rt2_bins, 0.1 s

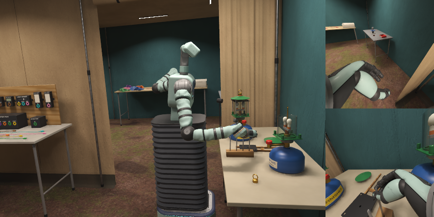R 458 -249 139, -6 85 -52, 100 6 0, 2, tips 13 33 104, 18 48 104, 3 46 102. L -3 621 388, 65 -19 -74, -8 -98 19, 30, tips 13 -18 104, 18 -61 105, 3 -60 105. Base. Camera 244 -1858 638, -20 96 -18, 98 19 -7

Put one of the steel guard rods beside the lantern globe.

0 128 128 136 128 128 128 255 128 128 128 128 128 128 128 128 128 128 128 128 128 128 128 159 128 128 128 128 128 128 128 128 128 128 128 128
